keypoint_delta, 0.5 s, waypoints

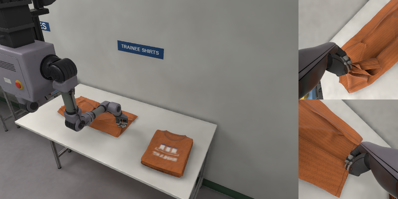R -209 1057 1286, -9 98 -18, 45 20 87, 0, tips 15 46 121, 21 58 125, 5 57 124, -11 52 122, -29 53 109. L -636 935 1497, -12 98 -16, -57 -20 -80, 0, tips 15 -46 121, 21 -57 125, 5 -57 125, -11 -52 121, -29 -53 110. Base. Camera 1900, 1 53 85, 100 -2 0

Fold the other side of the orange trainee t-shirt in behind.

R498502497501499499501499499t504520490i499483493m500493497r500500500l500500500 L499501498499500499499500499t504478489i499517493m500507497r500500500l500500500 B506500500
